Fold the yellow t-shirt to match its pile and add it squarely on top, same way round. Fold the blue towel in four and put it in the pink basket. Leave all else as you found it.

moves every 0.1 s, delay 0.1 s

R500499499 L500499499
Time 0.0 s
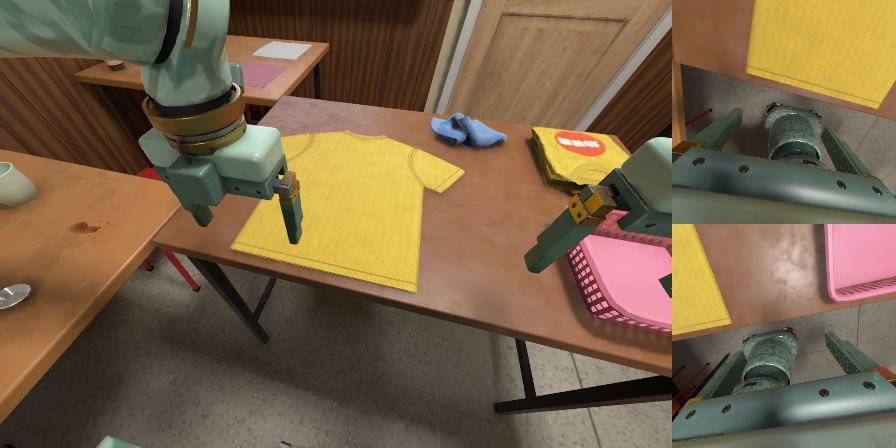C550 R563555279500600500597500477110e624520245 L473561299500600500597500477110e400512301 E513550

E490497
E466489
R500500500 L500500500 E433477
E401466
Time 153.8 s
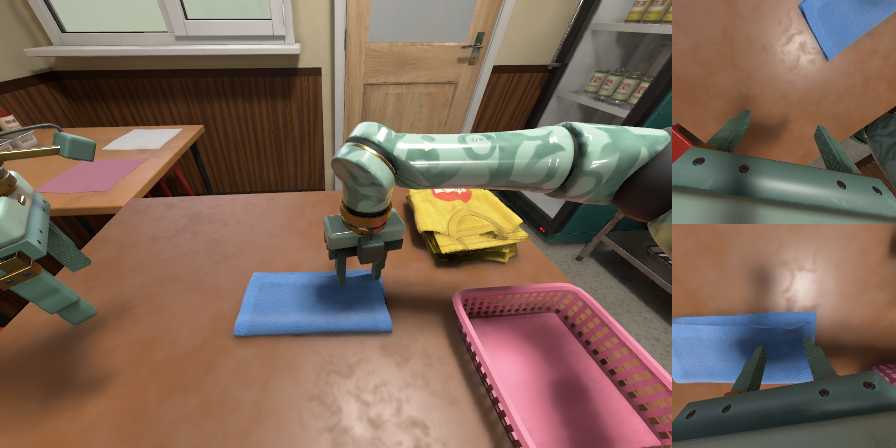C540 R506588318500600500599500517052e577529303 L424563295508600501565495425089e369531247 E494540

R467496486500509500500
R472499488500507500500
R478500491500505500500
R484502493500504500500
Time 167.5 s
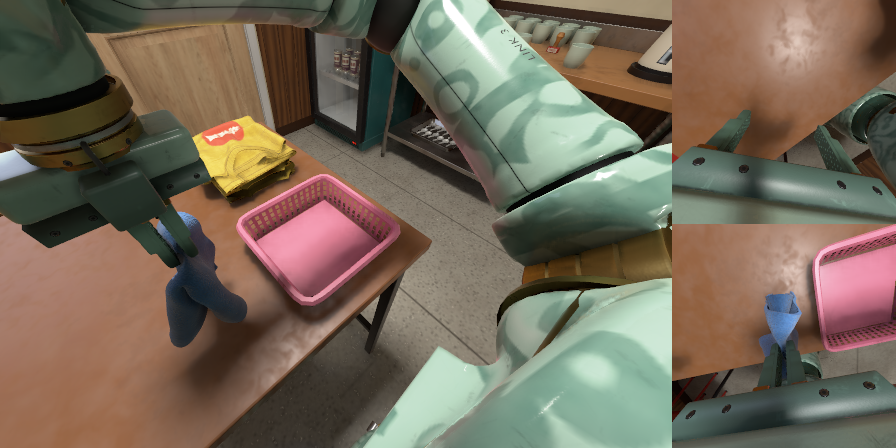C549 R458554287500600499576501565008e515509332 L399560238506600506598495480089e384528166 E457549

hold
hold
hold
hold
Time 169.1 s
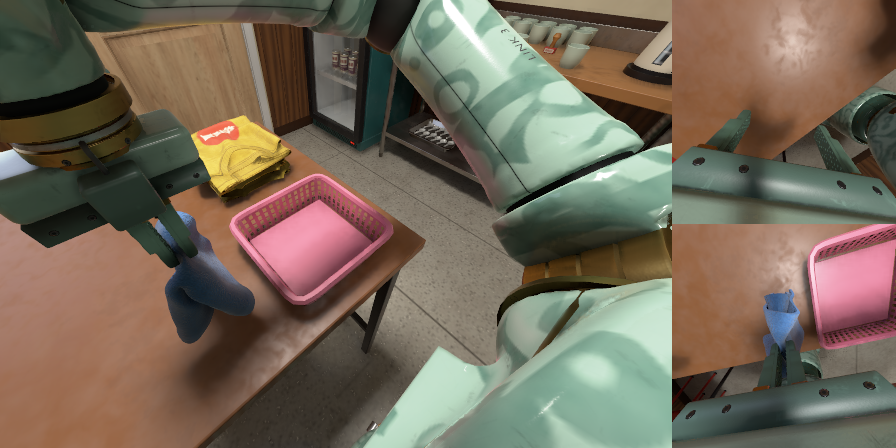C549 R458554287500600499576501565008e516509331 L399560238506600506598495480089e384528166 E457549

hold
R503501502499500501500
R507503505498500502500
R509504508498499503500
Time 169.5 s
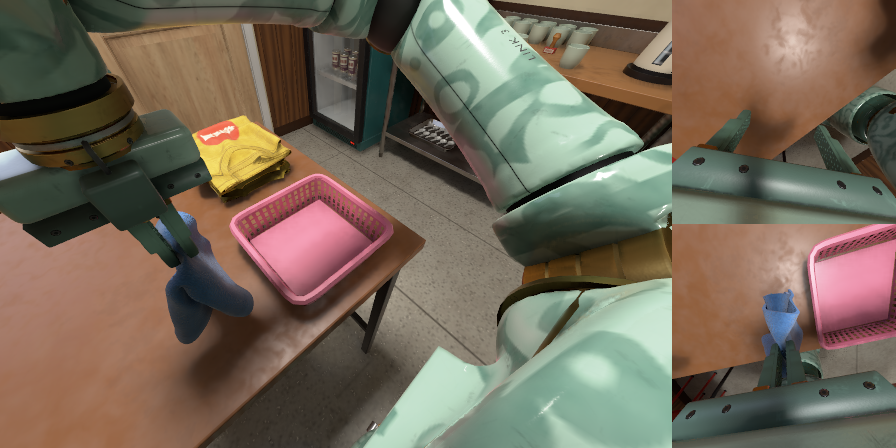C549 R459555288499600498576502565008e518510333 L399560238506600506598495480089e384528167 E457549

R509505508498499503500
R509505508497500503500
R510505509497500504500
R511505510497499504500
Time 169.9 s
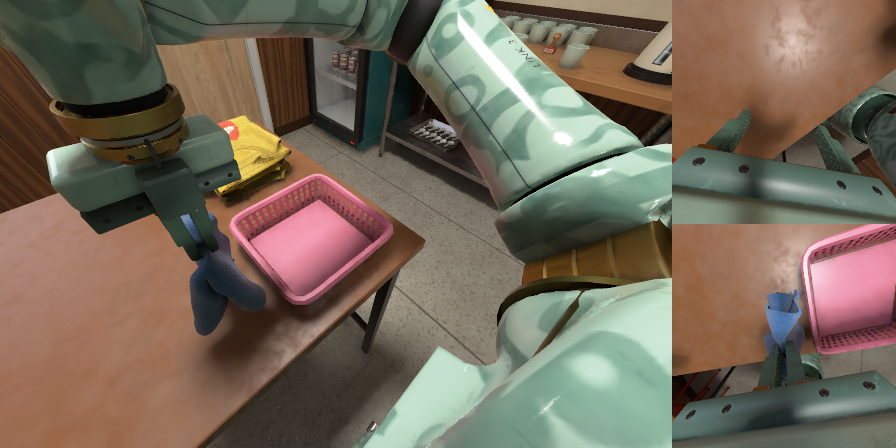C549 R463557292494600494576508565008e526514338 L399560238506600506598495480089e384528166 E457549

R512505510497499504500
R512505510497499504500
R512505511496499504500
R512505511496500504500
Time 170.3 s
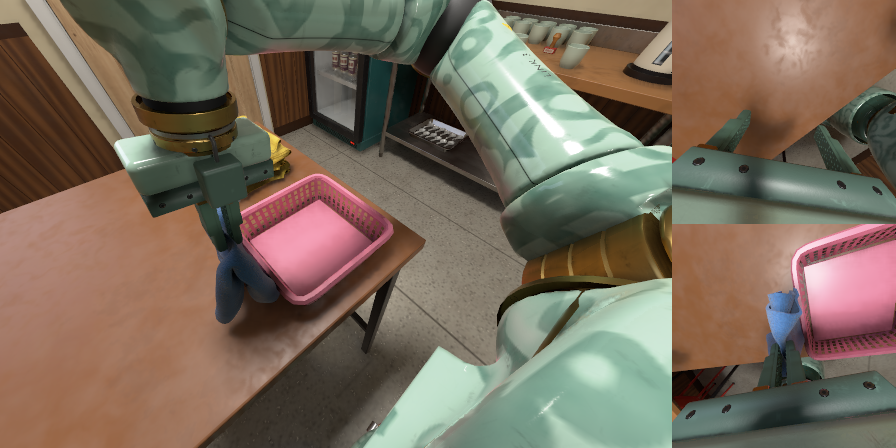C549 R468560297488599490574516565008e536519342 L399560238506600506598495480089e384528166 E457549

R512505511497500504500
R512505511497500504500
R513505510497500503500
R512504510497500503500
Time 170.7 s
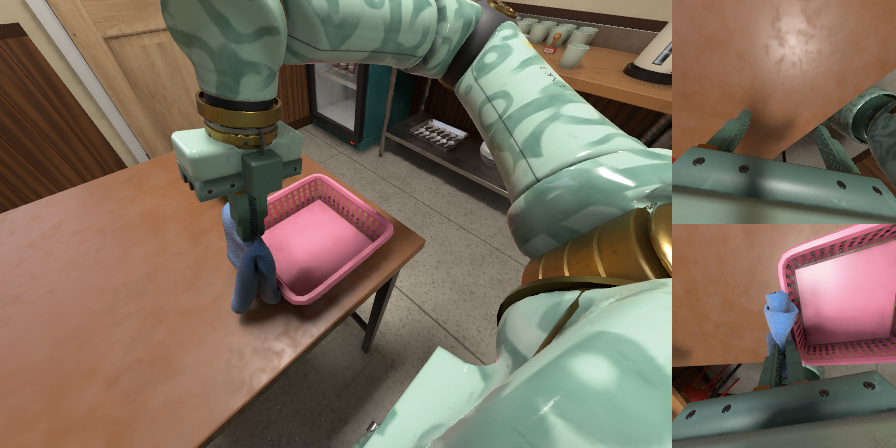C549 R473562302482597484573524564008e547524344 L399560238506600506598495480089e384528166 E457549

R512503510497500503500
R512503510497500503500
R511503510498500503500
R510503509498500502500
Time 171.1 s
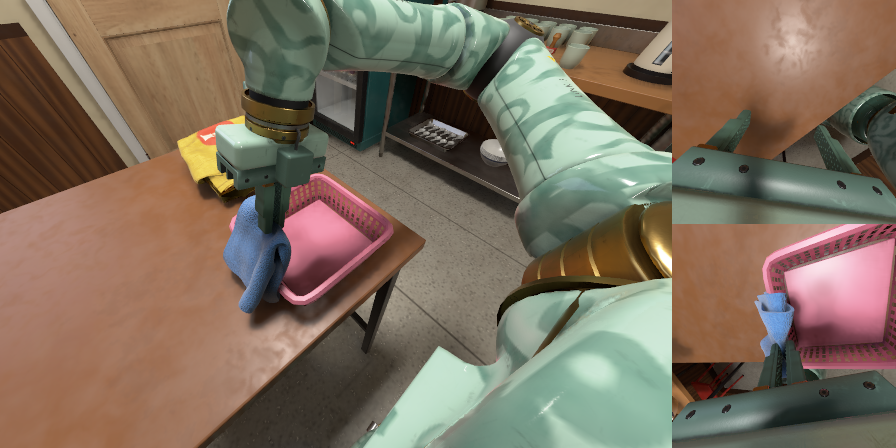C549 R478564306478596480572530563008e557528344 L399560238506600506598495480089e384528166 E457549

R509503508498500502500
R509502507498500502500
R508502506498500502500
hold
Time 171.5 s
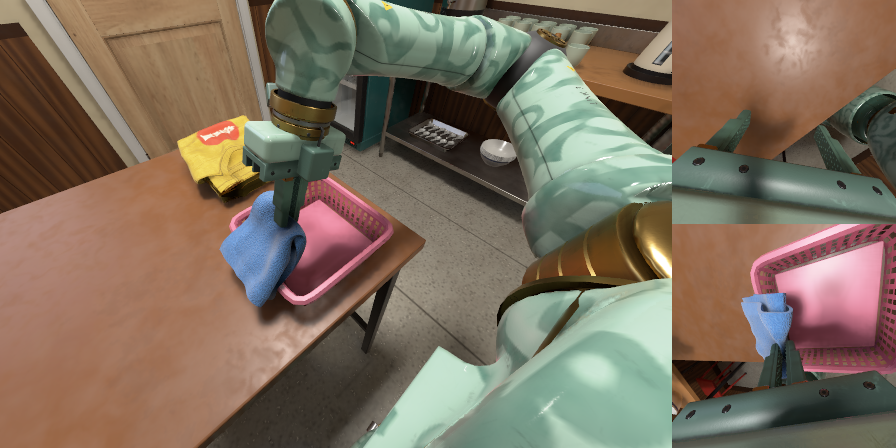C549 R482566310475594478571533563008e564530343 L399560238506600506598495480089e384528166 E457549

hold
R500499500
R501499500
hold
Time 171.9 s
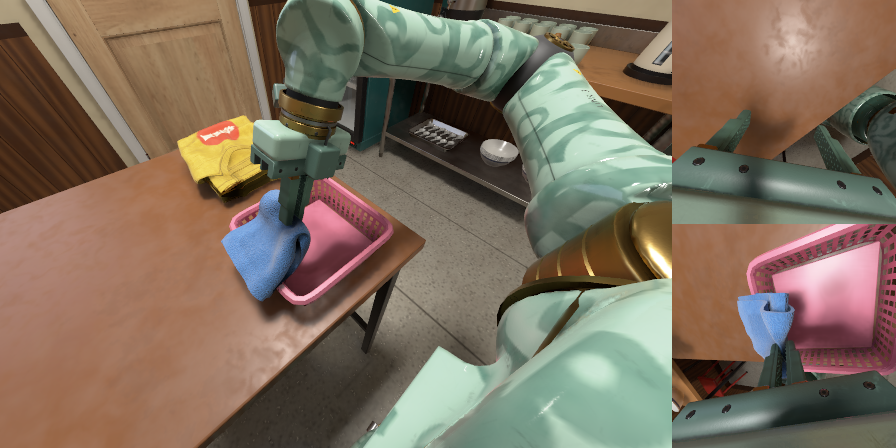C549 R483566311475594477570534562008e564531343 L399560238506600506598495480089e384528166 E457549

hold
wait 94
R501499500500500501500
R502501502
R504502504499500501500
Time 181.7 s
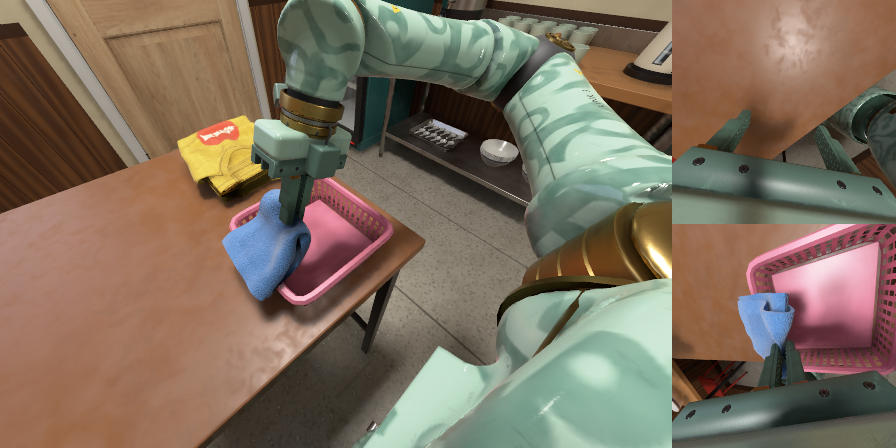C549 R483566311474594477570534562008e565531343 L399560238506600506598495480089e384528166 E457549

R505503505499500501500
R506503506499500501500
R506503506499500501500
R506504506499500502500
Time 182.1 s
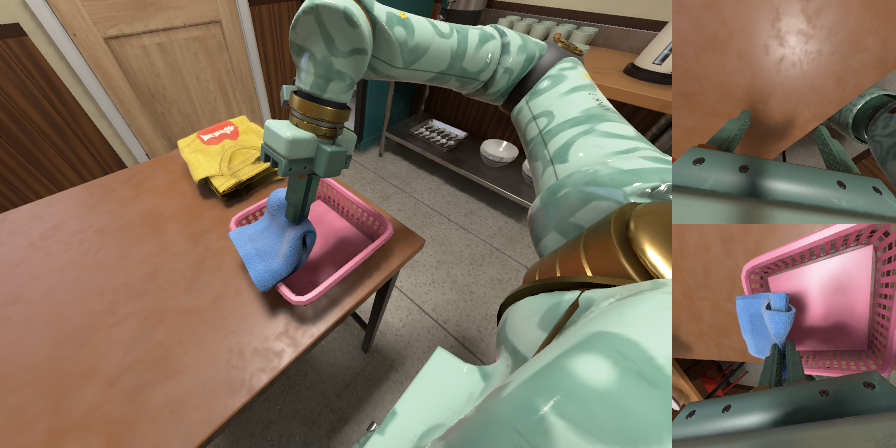C549 R485567313473593476570536562008e569532342 L399560238506600506598495480089e384528166 E457549

R506505507499500502500
R507505507
R507505507499500501500
R506505507499500502500
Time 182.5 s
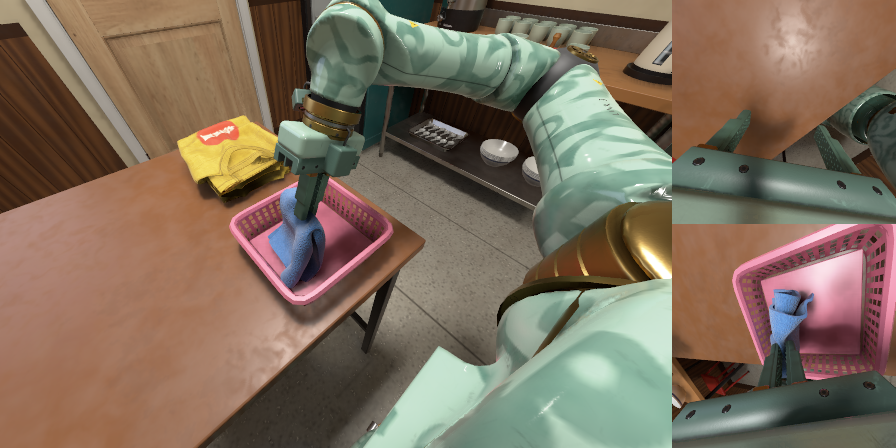C549 R488570316471592475569538561008e574534340 L399560238506600506598495480089e384528166 E457549

R506506507499500502500
R506506506498500502500
R507507506
R507508507
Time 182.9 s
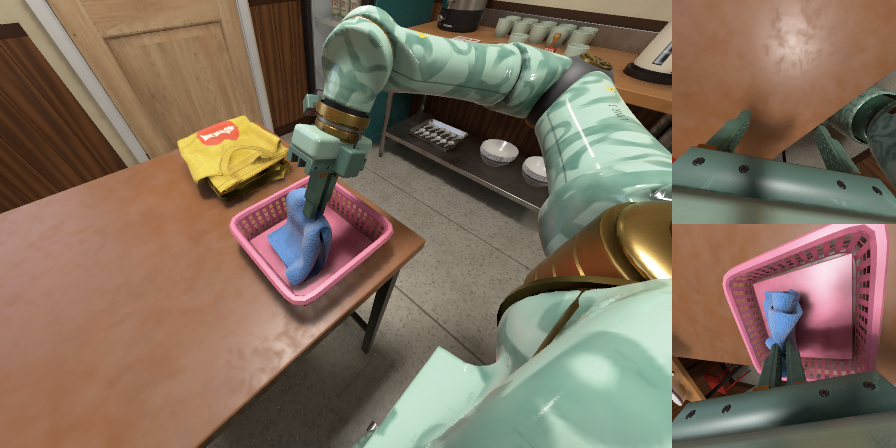C549 R490573320469591473568541561008e579536338 L399560238506600506598495480089e384528166 E457549

R506508506499500501500
R506508506
R506509506499500501500
R505509505
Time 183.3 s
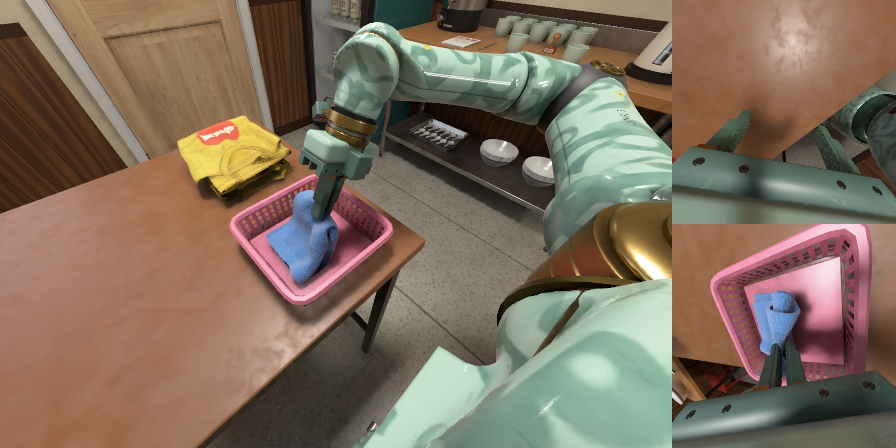C549 R493577323468590472568543560008e583537337 L399560238506600506598495480089e384528166 E457549

R505508504499500501500
R505508504
R504508503
R504508503
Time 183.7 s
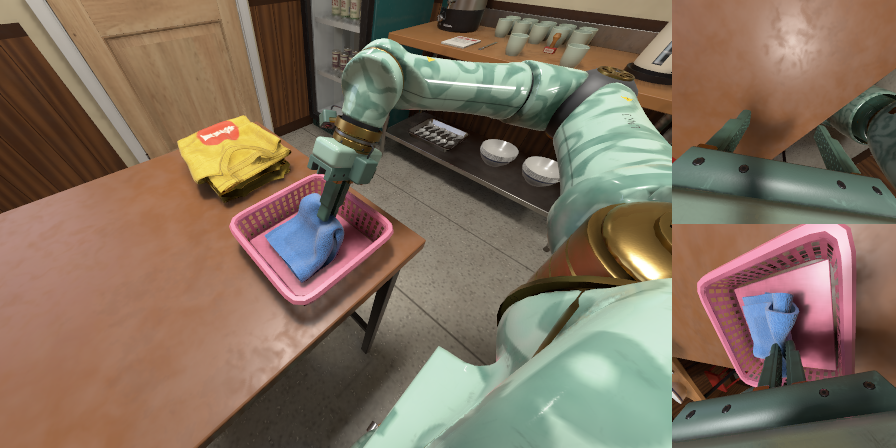C549 R495581325467590471567544560008e585538336 L399560238506600506598495480089e384528166 E457549

R503508503
R503507502
R503507502
R503506502500500501500
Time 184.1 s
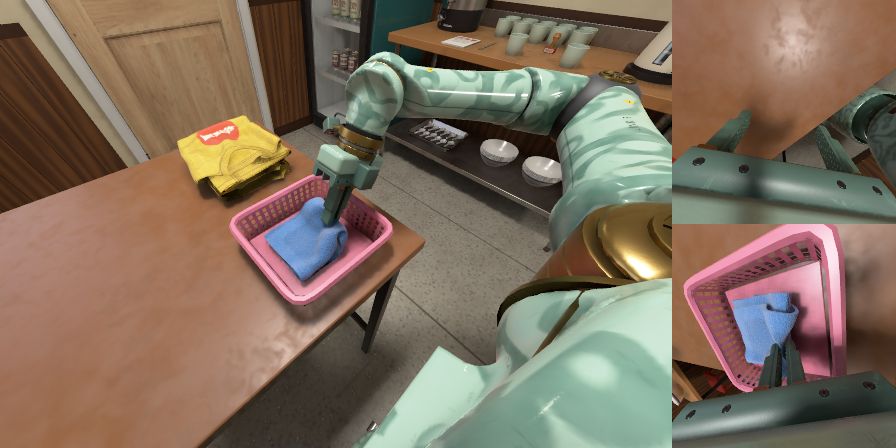C549 R496584326467590471567544560008e587539335 L399560238506600506598495480089e384528166 E457549

R502506501
R502505500
R501503500
hold
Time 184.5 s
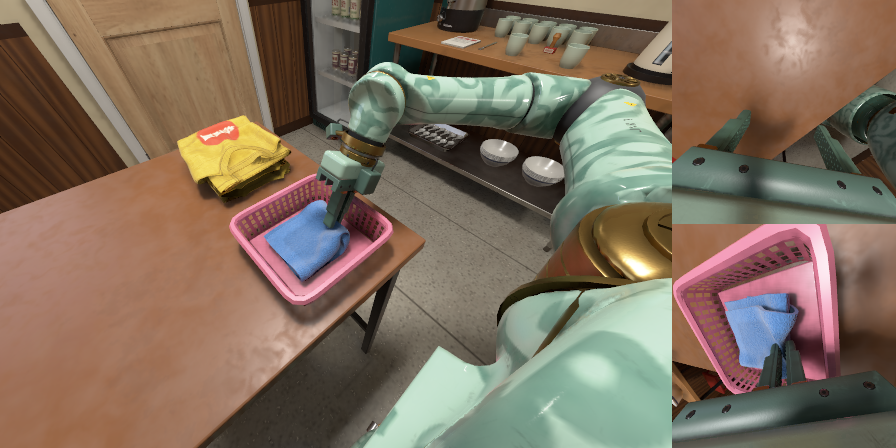C549 R497587327467590471567544560008e587539334 L399560238506600506598495480089e384528166 E457549

hold
hold
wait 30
R500499500500500500510
R500499500500500500507
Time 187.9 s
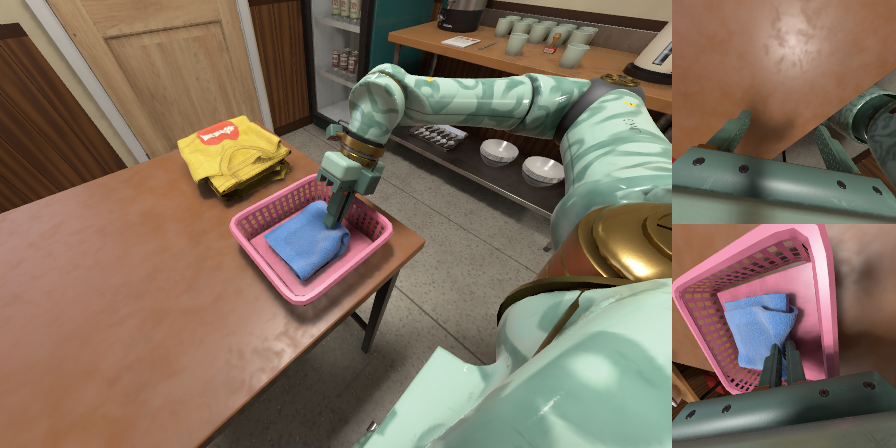C549 R497587327467590471567544560011e587539334 L399560238506600506598495480089e384528166 E457549

R501499500500500500503
hold
R501499500500500500505
R500498500
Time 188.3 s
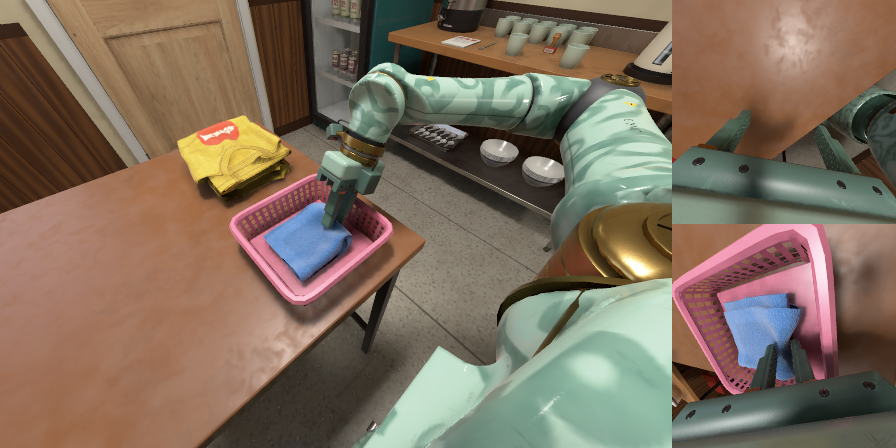C549 R497587327467590471567544560026e587539334 L399560238506600506598495480089e384528166 E457549

R501497500
R501497500
R502496500500500500503
R502494501
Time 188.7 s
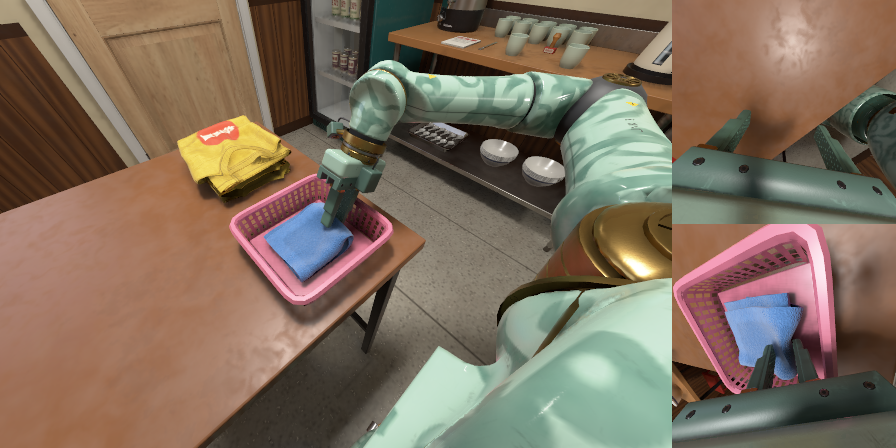C549 R497586327467590471567544560029e588539334 L399560238506600506598495480089e384528166 E457549

R503492502
R503491502
R504490502
R504488503
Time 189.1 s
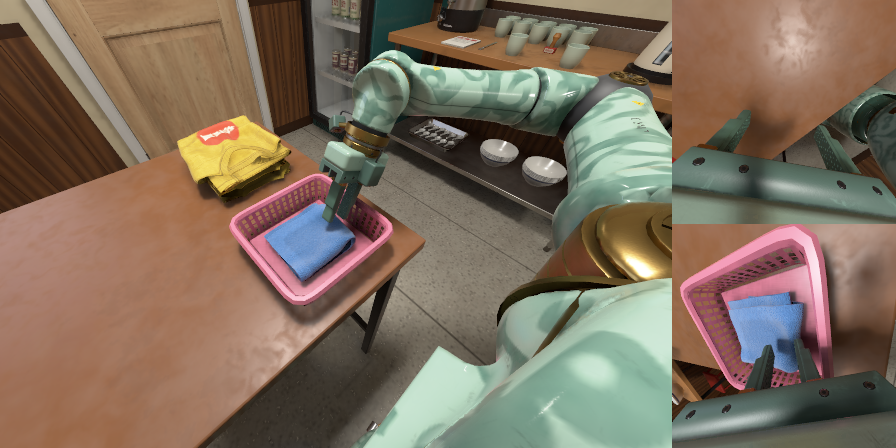C549 R499582328467590471567544560029e589538334 L399560238506600506598495480089e384528166 E457549

R504486504
R503485503501501499500
R502485501502503497500
R501483500503504496500
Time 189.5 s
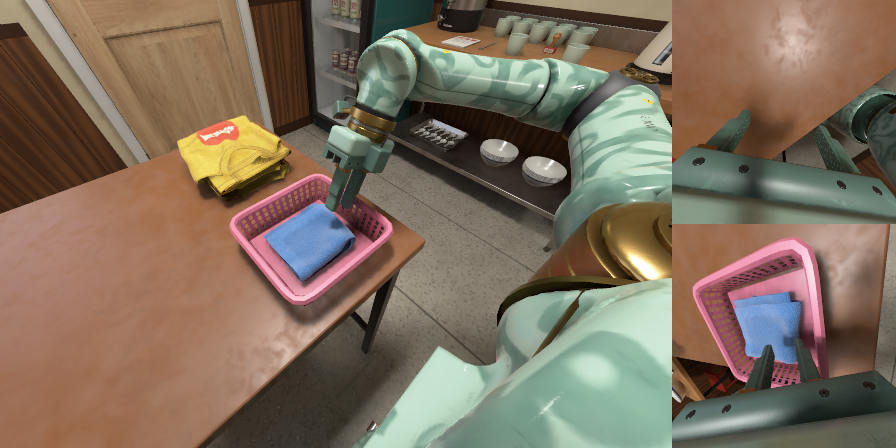C549 R500576329468590472568543559029e589537334 L399560238506600506598495480089e384528166 E457549

R501480499504504495512
R501478498504504494500
R500476496504505493514
R500476494505505493500
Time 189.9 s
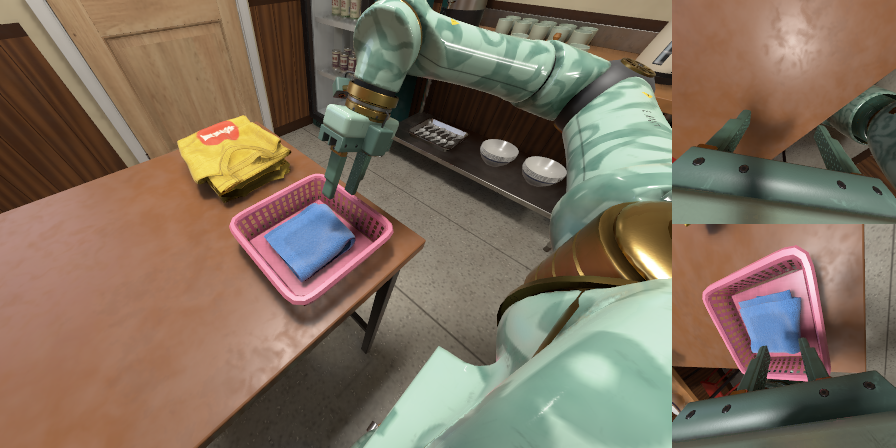C549 R500568329473594479575534557051e584534336 L399560238506600506598495480089e384528167 E457549

R500475493505505494509e485486506
R500476493504505494500e486484505
R500479492504504494507
R500481492504504495500
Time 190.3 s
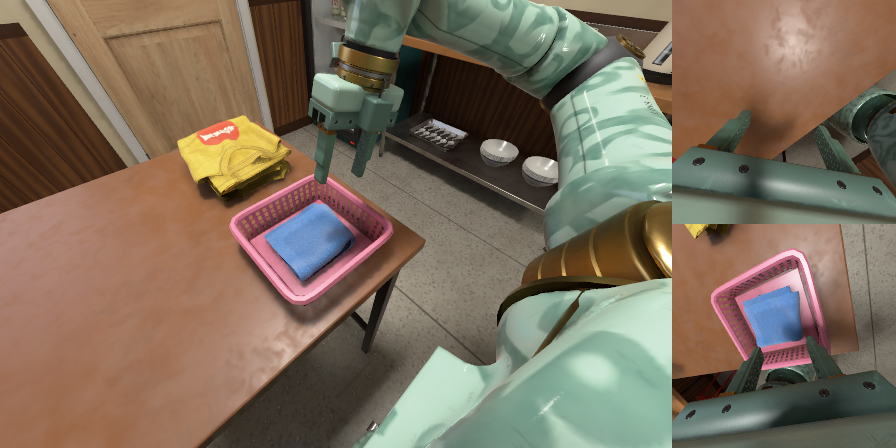C549 R500557326481597488582522552067e578528338 L399560238506600506598495480089e384528167 E457549

R500483492503504496503
R500486493502503496500
R500490495501502497500
R500494497
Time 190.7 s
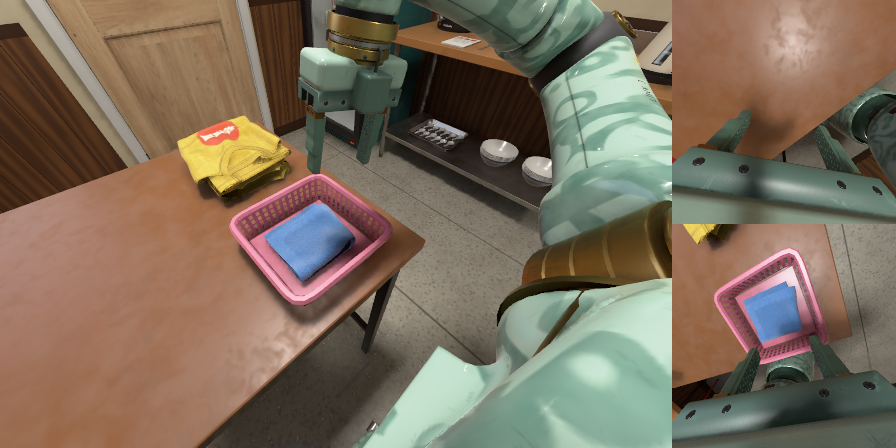C549 R500551323487599493586515549070e573523340 L399560238506600506598495480089e384528167 E457549

hold
R500499499
R500499499501500500500
hold
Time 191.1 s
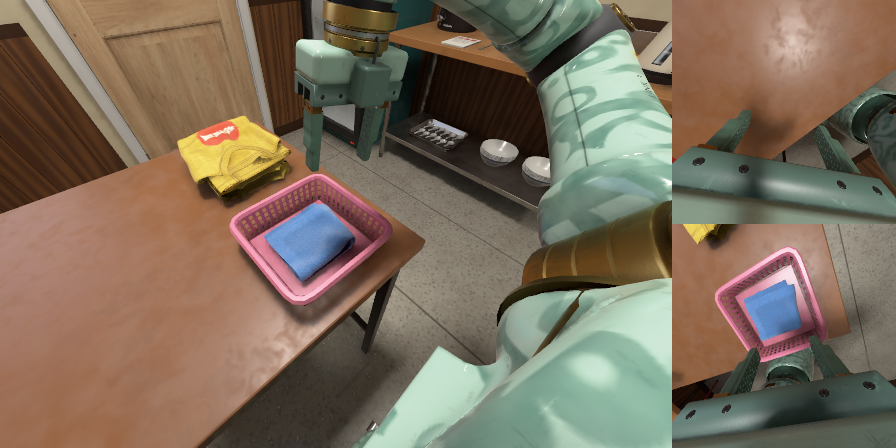C549 R500550322488599493586514548070e572523340 L399560238506600506598495480089e384528167 E457549

hold
hold
hold
hold
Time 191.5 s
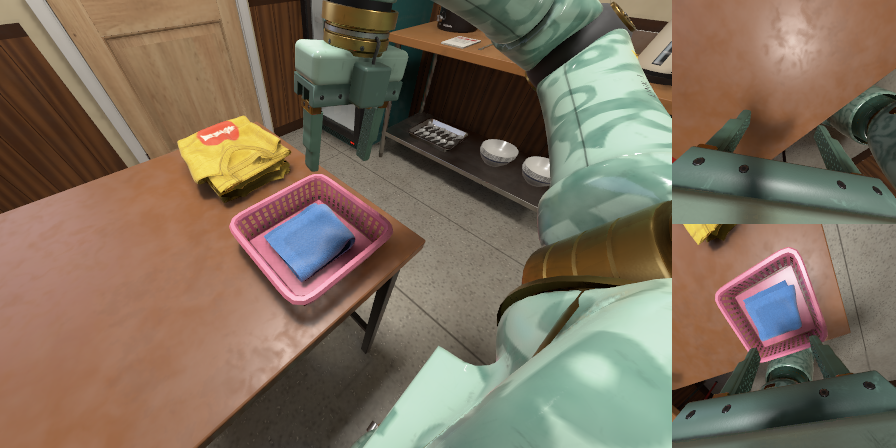C549 R500550322488599494586514549070e572523340 L399560238506600506598495480089e384528166 E457549

hold
hold
hold
hold
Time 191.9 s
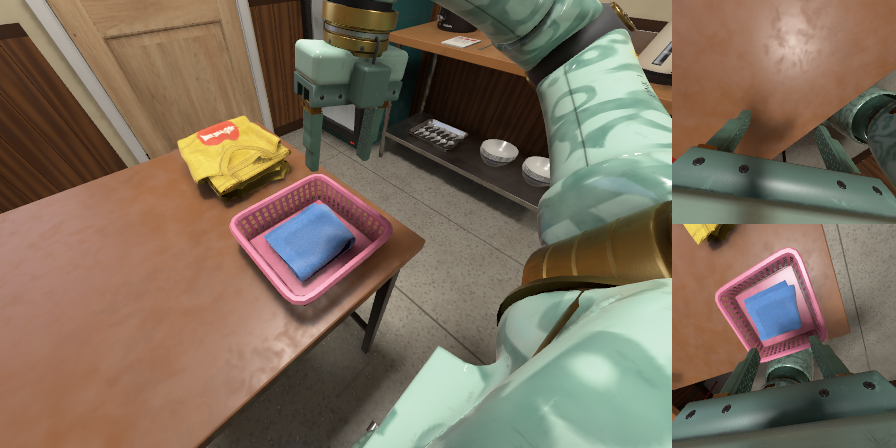C549 R500550322488599494586514549070e572523340 L399560238506600506598495480089e384528166 E457549

done
